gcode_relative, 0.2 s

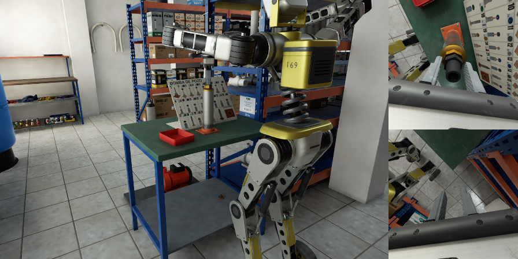R 275 -290 339, 6 10 -99, 85 -53 0, 28. L 441 96 272, 0 0 -100, 88 -48 0, 44. Base. Camera -664 843 426, 82 -49 -30, -52 -86 -2

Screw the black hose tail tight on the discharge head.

T2 G91 G1 X0.3 Y0.3 Z0.0 A0.0 B0.0 C1.1 S27.1
